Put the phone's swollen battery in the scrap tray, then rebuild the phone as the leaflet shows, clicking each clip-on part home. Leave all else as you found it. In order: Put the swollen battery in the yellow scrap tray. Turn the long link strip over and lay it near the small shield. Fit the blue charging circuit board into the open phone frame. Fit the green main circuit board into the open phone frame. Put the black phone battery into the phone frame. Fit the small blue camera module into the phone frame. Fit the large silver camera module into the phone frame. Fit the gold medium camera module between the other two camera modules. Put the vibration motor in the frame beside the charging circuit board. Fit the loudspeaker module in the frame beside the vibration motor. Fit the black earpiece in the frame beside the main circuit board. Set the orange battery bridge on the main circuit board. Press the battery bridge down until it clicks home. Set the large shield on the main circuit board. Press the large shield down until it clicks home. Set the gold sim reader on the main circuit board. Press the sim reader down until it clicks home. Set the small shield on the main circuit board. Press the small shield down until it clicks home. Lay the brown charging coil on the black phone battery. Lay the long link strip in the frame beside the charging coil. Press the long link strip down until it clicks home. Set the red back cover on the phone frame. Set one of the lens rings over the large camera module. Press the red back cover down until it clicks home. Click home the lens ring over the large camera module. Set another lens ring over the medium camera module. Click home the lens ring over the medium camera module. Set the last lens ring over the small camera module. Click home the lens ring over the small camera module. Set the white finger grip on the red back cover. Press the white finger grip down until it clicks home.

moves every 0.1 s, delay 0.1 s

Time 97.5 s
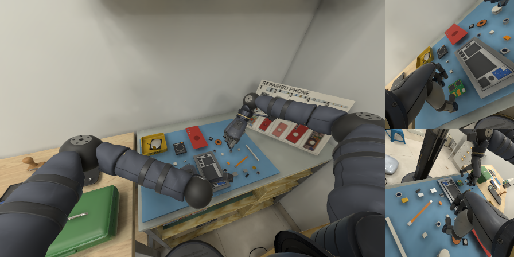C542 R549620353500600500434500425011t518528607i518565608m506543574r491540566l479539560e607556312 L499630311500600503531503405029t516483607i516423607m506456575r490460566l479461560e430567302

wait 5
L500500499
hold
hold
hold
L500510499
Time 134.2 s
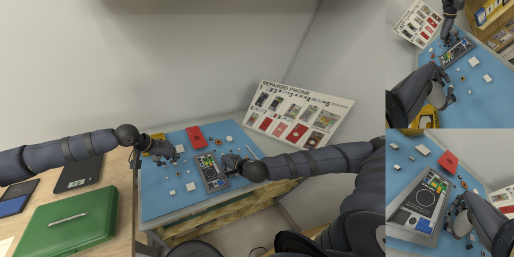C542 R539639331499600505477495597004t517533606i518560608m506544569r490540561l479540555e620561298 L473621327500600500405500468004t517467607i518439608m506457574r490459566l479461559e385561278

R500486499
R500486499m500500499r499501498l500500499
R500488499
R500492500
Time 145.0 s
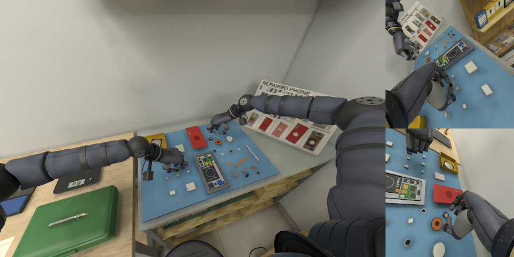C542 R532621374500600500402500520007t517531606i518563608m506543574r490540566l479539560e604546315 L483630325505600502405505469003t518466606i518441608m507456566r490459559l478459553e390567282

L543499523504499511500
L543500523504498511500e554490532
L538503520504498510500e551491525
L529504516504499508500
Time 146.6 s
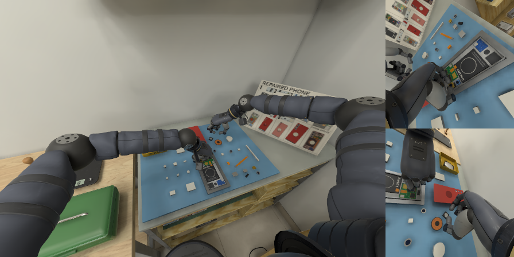C542 R532621374500600500402500520007t517531606i518563608m506543574r490540566l479539560e604546315 L509635341479597511408484463003t518466606i518441608m507456566r490459559l478459553e424565301

L500503500
hold
L501500499
hold
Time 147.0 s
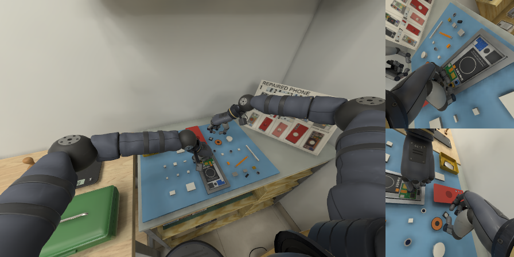C542 R532621374500600500402500520007t517531606i518563608m506543574r490540566l479539560e604546315 L509636341479597511408484463003t518466606i518441608m507456566r490459559l478459553e425566301

L502500498t500498499
Lt500499500i500501500
Lt500501500i500499500
Lt501502500i500497500
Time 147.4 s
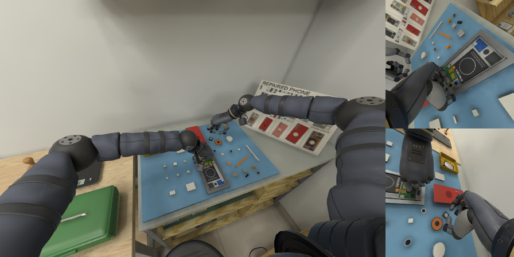C542 R532621374500600500402500520007t517531606i518563608m506543574r490540566l479539560e604546315 L510636341479597511408484463003t517466606i518442608m507456566r490459559l478459553e425566301

hold
Lt500501500m500501503r500500502l500500502
Lm500501505r500500503l500500503
L499497500m500500506r500500504
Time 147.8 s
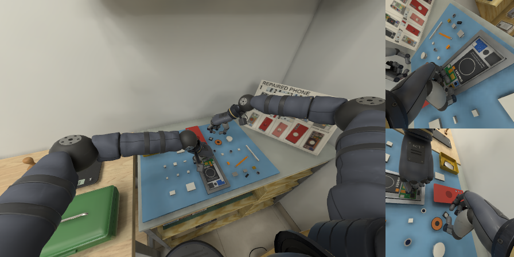C542 R532621374500600500402500520007t517531606i518563608m506543574r490540566l479539560e604546315 L510636341479597511408484463006t518468606i518439608m507456567r490459559l478459554e425566301

L499494500r500499503
L499489501m500500503r500500502l500500502
L499485503r500500502
L499484505
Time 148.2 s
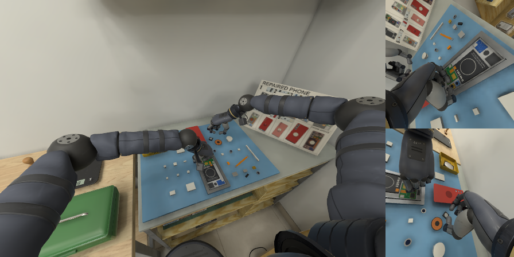C542 R532621374500600500402500520007t517531606i518563608m506543574r490540566l479539560e604546315 L510634341479597511408484463006t518468606i518439608m507456573r490458563l478459557e424565301

L498486506
L498491505r500501501l501501501
L499495503
Lr500501501
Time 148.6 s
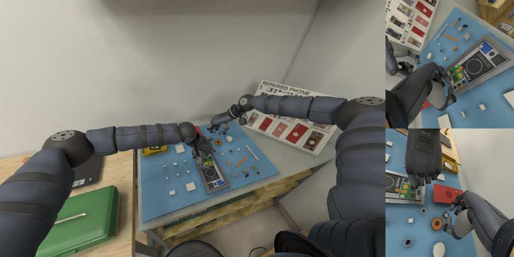C542 R532621374500600500402500520007t517531606i518563608m506543574r490540566l479539560e604546315 L509628343479597511408484463006t518468606i518439608m507457574r490459565l478460558e424562301

L500499500l501501501
hold
hold
R488496493500503501500t500502499i500498499 L489491496499495499500e489491498
R474493485500506501500t500504499i500497499m500500497r500500498l500500498 L475483491499489498500e472485493
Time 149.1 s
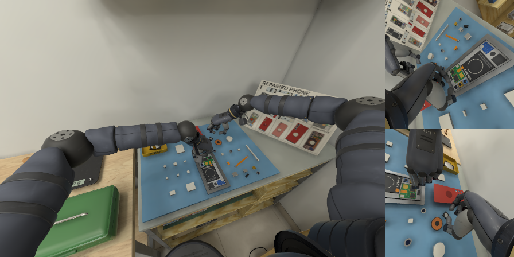C542 R532621374500600500402500520007t517531606i518563608m506543574r490540566l479539560e604546315 L509628343479597511408484463006t518468606i518439608m507457574r490460566l479461559e424562301

R460493476501508500500t500501500i500499500m499500500r500501500l500500499 L458481485499483496500
R450496470501510500500t500502499i500498499m500500498r500501498l500500498e486485508 L447484480498479495500
R448498469500511501500t500499501i500501501m500500502r500500501l500500501e481486511 L444488479498479495500
R452500472500511502500e475484513 L448492481499481496500
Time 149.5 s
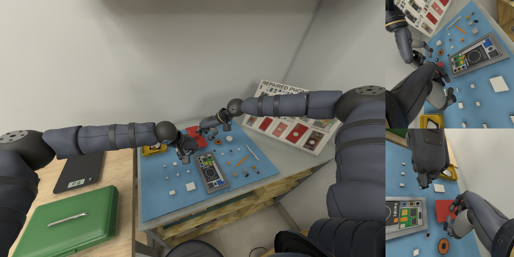C542 R517618365500600501405499531004t517533606i518561607m506543573r490540565l479539558e600541317 L493620337482598505419488443006t518468606i518439608m507457574r490460566l479461559e407556295

R456503473500510502500t500499501e474494514 L451495482499481496500
R457505474500510501500e476511515 L451497482499481496500
R455506473501511501500e475520516 L448499480500481496500
R451507472501512502500e468522517 L444499479500480495500
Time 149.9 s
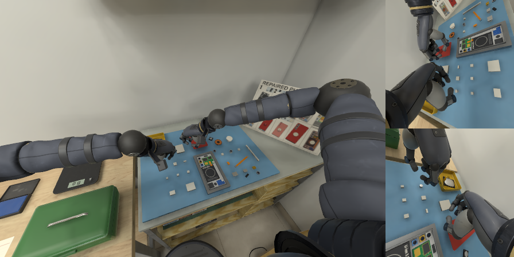C542 R494620351498600501411498546005t517533607i518562608m506543574r490540566l479539559e590539322 L469618328490599499440493420006t518468606i518439608m507457574r490460566l479461559e387556281

R449510471501512502500e459523518 L442501478500479495500
R452513473501511501500 L446503479501479496500
R459515477501510501500 L454504482501482497500
R472517483501508501500 L465505486501486497500
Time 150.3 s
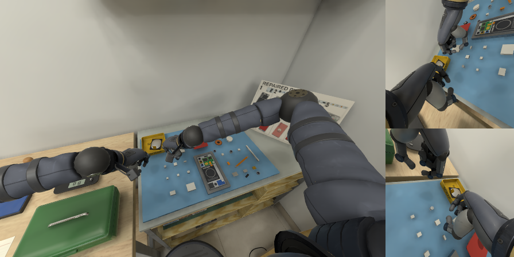C542 R476624340497600503419496559005t517533607i518562608m506543574r490540566l479539559e574549330 L448619320497600499464498407006t518468606i518439608m507457574r490460566l479461559e371558258

R482514489501506501500 L475504491501490498500
R490510494500503501500 L486504495500495499500
R496506497 L493503498500498500500
hold
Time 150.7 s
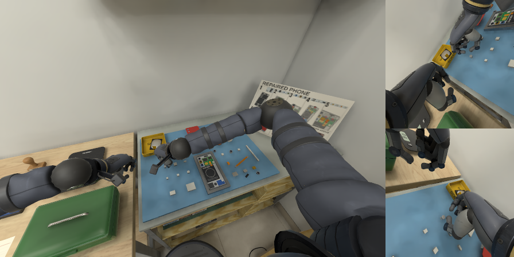C542 R466630335496600504425495566005t517533607i518562608m506543574r490540566l479539559e563557332 L436620315500600500479500402006t518468606i518439608m507457574r490460566l479461559e366559244

R500501500
hold
hold
R501507500500501500500
R502513501e500506500
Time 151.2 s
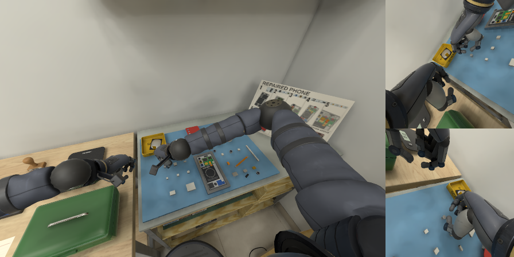C542 R466631335496600504425495566005t517533607i518562608m506543574r490540566l479539559e562558332 L435621315500600500480500402006t518468606i518439608m507457574r490460566l479461559e365559244

R502516501e500507500
R500514501
R499510500
R499506500 L500500499
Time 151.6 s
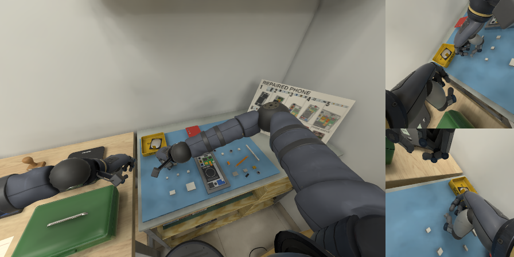C542 R466636335496600504425495566005t517533607i518562608m506543574r490540566l479539559e562561331 L435620315500600500480500402006t518468606i518439608m507457574r490460566l479461559e365559244

R500503500
hold
hold
Rt500504500i500496500
Rt500505500i500495500
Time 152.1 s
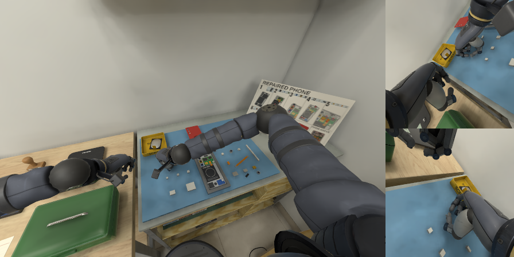C542 R466638335496600504425495566005t517533607i518562608m506543574r490540566l479539559e561562331 L435620315500600500480500402006t518468606i518439608m507457574r490460566l479461559e365559244

Ri500495500 L500500500500499500500
Rt500501500
Rt501500498i501498498m500500499r500500499l500500499
Rt501501498i501497498m500500497r500500497l500500497
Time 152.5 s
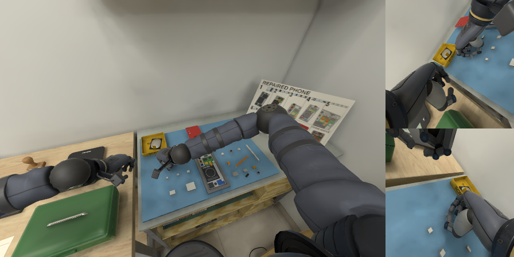C542 R466638335496600504425495566000t517536607i518558609m506543574r490540566l479539559e561562331 L435620315500600500480500402006t518468606i518439608m507457574r490460566l479461559e365559244

Rt501502498i501496498
Ri500497499m500500497r500500497
Rt500503499m500500497r500500497l501501498
R500497499m500500497l501501498
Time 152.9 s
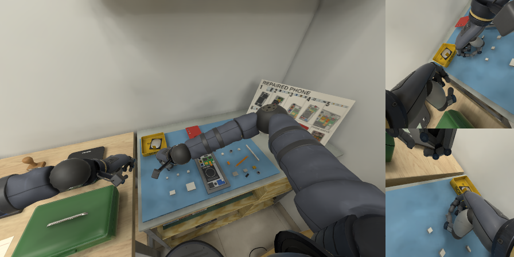C542 R466638335496600504425495566000t518535606i519557608m506543571r490540563l478539557e561562331 L435620315500600500480500402006t518468606i518439608m507457574r490460566l479461559e365559244

R501493499m500500497r500501498l501501498
R501489500t500502499l500500499
R501486500r499501499
R500486499
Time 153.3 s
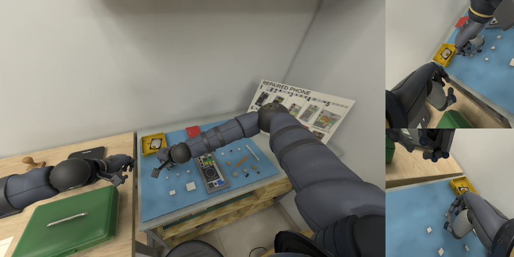C542 R467635335496600504425495566000t518535606i518557608m507544568r491541560l479540555e562560331 L435620315500600500480500402006t518468606i518439608m507457574r490460566l479461559e365559244

R500488499i500498499
R500492500
R500495500
hold
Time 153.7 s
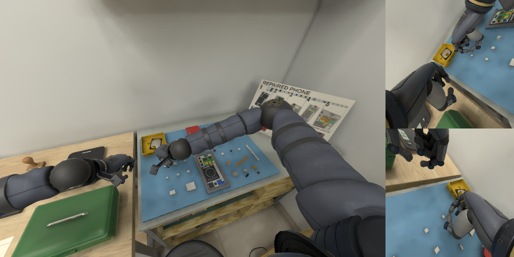C542 R467631335496600504425495566000t518535606i518557608m507543567r490541560l479540554e563557332 L435620315500600500480500402006t518468606i518439608m507457574r490460566l479461559e365559244

hold
hold
R513497496499493501500e517491498
R527494491497486502500e536485494 Le500499500
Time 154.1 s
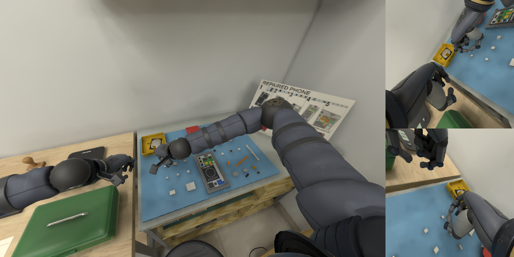C542 R467630334496600503425495565000t518535606i518557608m507543567r490541560l479540554e563557332 L435620315500600500480500402006t518468606i518439608m507457574r490460566l479461559e365559244

R543494486494479503500e551480488 Le500500500
R550497482493475503500e553472484
R540498486495480503500
R524498491496487501500
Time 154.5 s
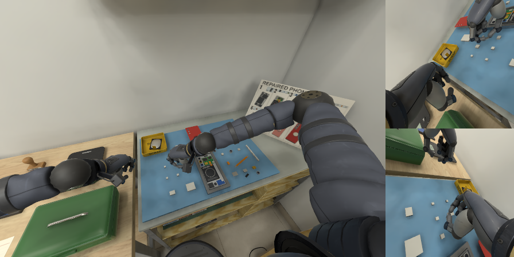C542 R484628328492600494408495540000t518535606i518557608m507543567r490541560l479540554e581549327 L435620315500600500480500402006t518468606i518439608m507457574r490460566l479461559e365559244

R517500493496490500500
R516500494497491500500t500503499i501497499
R517501494497491500500i501498499
R518500493497491500500m500500501e494471496
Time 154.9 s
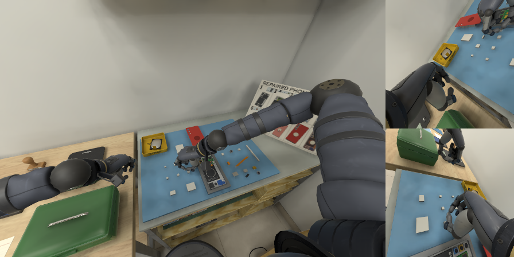C542 R493628325493599489403496526000t518535606i519557608m507543567r490541560l479540554e587540324 L435621315500600500480500402006t518468606i518439608m507457574r490460566l479461559e366559244

R518500495498491500500i500498499e503486495
R517501494498491500500t500502499e523512492
R518501493497490500500
R521502492496489500500
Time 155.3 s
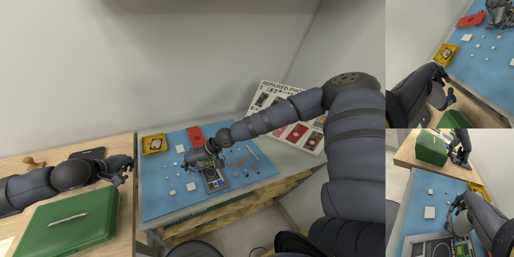C542 R501628322494599485401496513000t518535606i519557608m507543568r490541560l479540554e591535322 L436621315500600500480500402006t518468606i518439608m507457574r490460566l479461559e366559244

R522501493497489500500e530531485
R522502492497488499500e524527486
R529504489496484499500e521523485
R536506486495480499500e519516485
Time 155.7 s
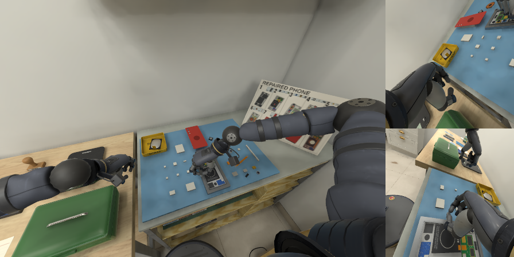C542 R510629319498598479400497495000t518535606i519557608m507543568r490541560l479540554e603548316 L435620315500600500480500402006t518468606i518439608m507457574r490460566l479461559e365559244

R533507488495482499500e512510490
R524508491496486499500
R514507495497491499500
R506505497498495499500
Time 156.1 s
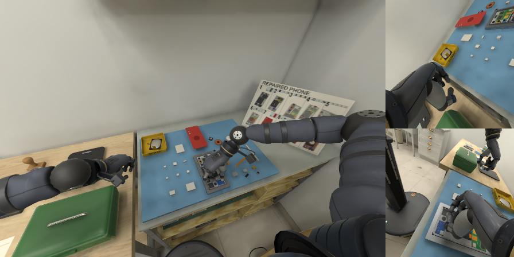C542 R523632314505596473404497472000t518535606i519557608m507543568r490541560l479540554e609553311 L435620315500600500480500402006t518468606i518439608m507457574r490460566l479461559e365559244

R502502499
R501501500
hold
hold
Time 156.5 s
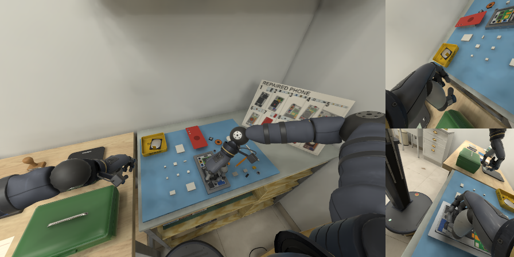C542 R524633313506596472405497469000t518535606i519557608m507543568r490541560l479540554e609554311 L435620315500600500480500402006t518468606i518439608m507457574r490460566l479461559e365559244

R500504500
R500509499
R500510499501499500500
R500508500
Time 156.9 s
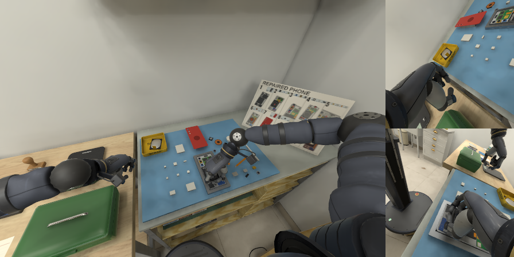C542 R524635313506596472405497469000t518535606i519557608m507543568r490541560l479540554e609555311 L435621315500600500480500402006t518468606i518439608m507457574r490460566l479461559e365559244

R500505500
R500502500
R500501500
R499500501
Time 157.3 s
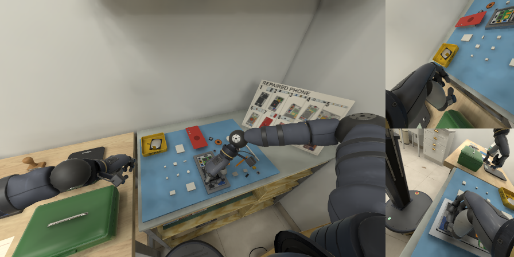C542 R524637313506596473405497469000t518535606i519557608m507543568r490541560l479540554e608556311 L435620315500600500480500402006t518468606i518439608m507457574r490460566l479461559e365559244

R499500501
R500500501
Rt500501500i500499500
Rt500499500i500501500
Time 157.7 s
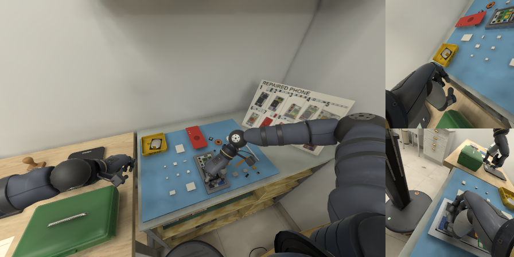C542 R524637314506596473405497469000t518535606i519557608m507543568r490541560l479540554e608556312 L435621315500600500480500402006t518468606i518439608m507457574r490460566l479461559e365559244

Rt500497500i500502500
Ri500503500
Rt500499500i500503500m500500502r500500502l500500502
Rm500500503
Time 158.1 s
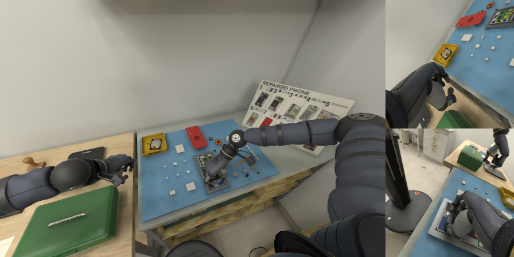C542 R524637314506596473405497469003t518533606i519559608m507543568r490541560l479540554e608556312 L435620315500600500480500402006t518468606i518439608m507457574r490460566l479461559e365559244

R500497500i499502500
R500494500r500500501
R499489502m500500501r500500502l500500501
R499485503m500500502l501499502
R498484505r500500502l501499503
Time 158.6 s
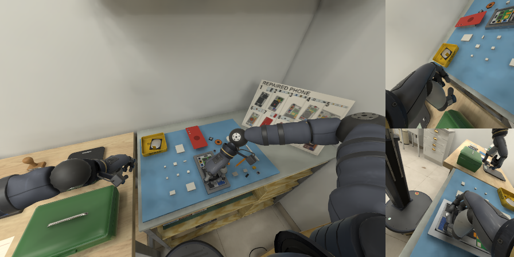C542 R524636314506596473405497469004t518533606i518561608m507543571r490541562l478540556e609555311 L435621315500600500480500402006t518468606i518439608m507457574r490460566l479461559e365559244

R498487505i500499500m500500502r500500502e499492502
R498491504
R499495502r500500501
R500498501
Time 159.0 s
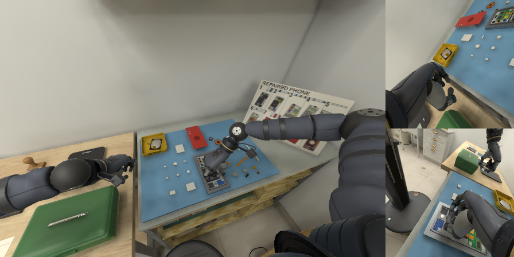C542 R523629316506596473405497469003t518533606i518561608m507543573r490541565l479539559e608553311 L435621315500600500480500402006t518468606i518439608m507457574r490460566l479461559e365559244

hold
hold
R501497514503495501500t500496500i500504499
R502494529506490502500t500494500i500506499
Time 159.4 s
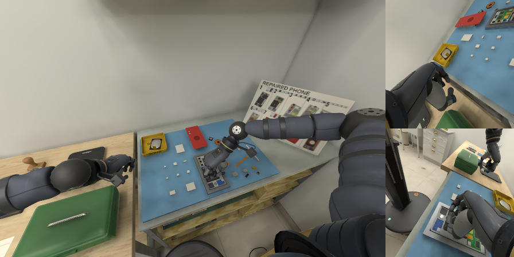C542 R523629317506596474405497468003t518533606i518561608m507543574r490541566l479539559e608552312 L435621315500600500480500402006t518468606i518439608m507457574r490460566l479461559e365559244

R503494544510484505500
R504496555512480507500e481501515
R505498560512478508500m500500501e475502517
R505500561512478508500e473506518
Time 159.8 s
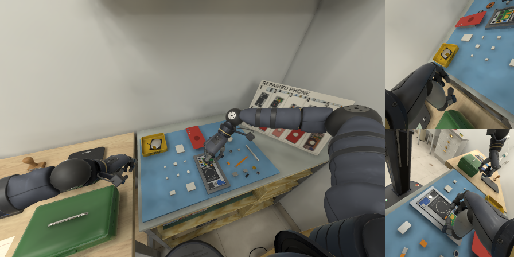C542 R525627338503599490417496445012t518528606i518566607m507543574r490541566l479539559e603553316 L435621315500600500480500402006t518468606i518439608m507457574r490460566l479461559e365560244

R505502560511478509500e470511518
R506504560510478511500e465514519
R506506556509479511500e461514518 Le501498501
R505509550508482509500e455516518
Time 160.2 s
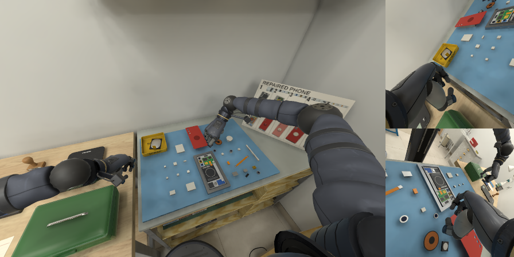C542 R526627361490600502436496423012t518528606i518567607m507543574r490541566l479539559e590557324 L435620315500600500480500402006t518468606i518439608m507457574r490460566l479461559e365559244

R504510539506486507500e456515514
R503510527504489506500
R502507516503493504500
R501506507502496501500
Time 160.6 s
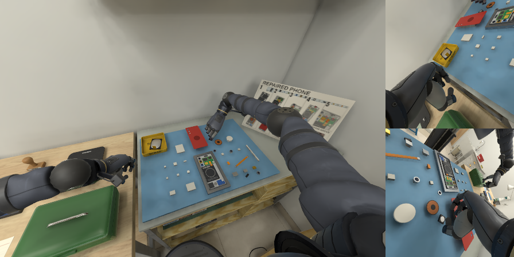C542 R527631379475597506457495410012t518528606i518567607m507543575r490541566l479539559e572564329 L435620315500600500480500402006t518468606i518439608m507457574r490460566l479461559e365559244

hold
hold
R500500500
hold
R499501501
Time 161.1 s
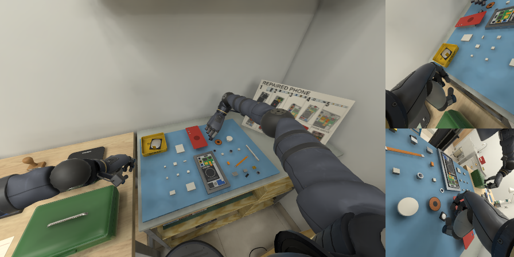C542 R527632381475597507459496409012t518528606i518567607m507543575r490541566l479539559e567565330 L435620315500600500480500402006t518468606i518439608m507457574r490460566l479461559e365559244

R498507501500497500500
R498513502500495500500
R497515502 L500500500
R496513501500499500500
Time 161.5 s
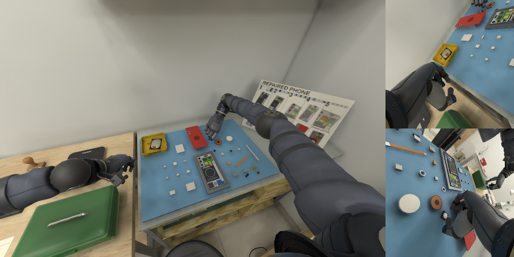C542 R527635381475597506462496407012t518528606i518567607m507543575r490541566l479539559e562568331 L435620315500600500480500402006t518468606i518439608m507457574r490460566l479461559e365559244

R497510500
R499506500
R500503500
hold
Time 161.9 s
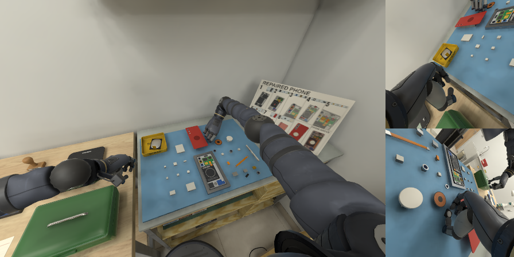C542 R526639381475597506463496407012t518528606i518567607m507543575r490541566l479539559e555572330 L435620315500600500480500402006t518468606i518439608m507457574r490460566l479461559e365559244

hold
Rt500504500i500496500
Rt500505500
Ri500496500
Rt500501500
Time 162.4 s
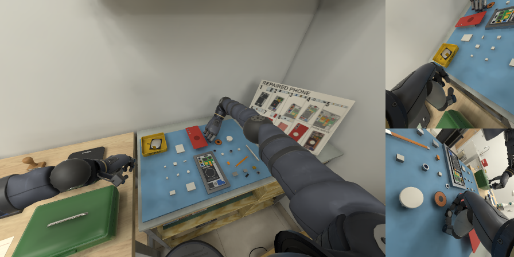C542 R526640381475597506463496407008t518530606i518564607m507543575r490541566l479539559e554572330 L435620315500600500480500402006t518468606i518439608m507457574r490460566l479461559e365559244

Rt500500499m500500499
Rt500501499i500497499m500500497r500500497l500500497
Rt500502499i500496499
Rt500503499m500500497r500500497
Rm500500497r500500497l501501498
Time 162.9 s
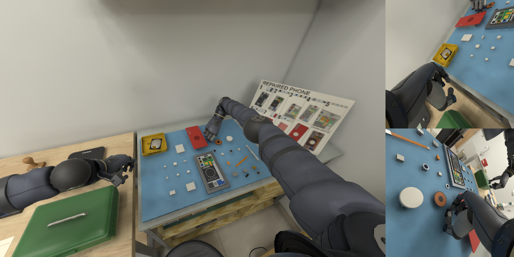C542 R526640382475597506463496407008t517530606i518563608m507543572r490541563l478539557e554572330 L435620315500600500480500402006t518468606i518439608m507457574r490460566l479461559e365559244

R501497500m500500497l501501498
R502493500m500500497r500501497l501501498
R503489499m500500497l500501498
R504487498
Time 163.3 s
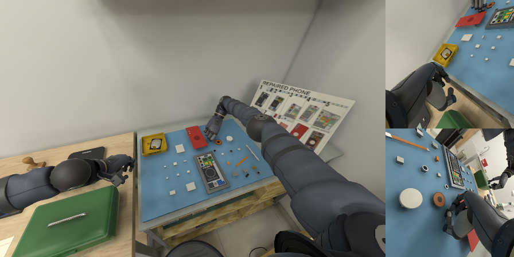C542 R526638381475597506463496407008t517530607i518563608m507543568r490541560l479540555e557571330 L435620315500600500480500402006t518468606i518439608m507457574r490460566l479461559e365559244

R504487499
R503488499
R501492499
R501495500
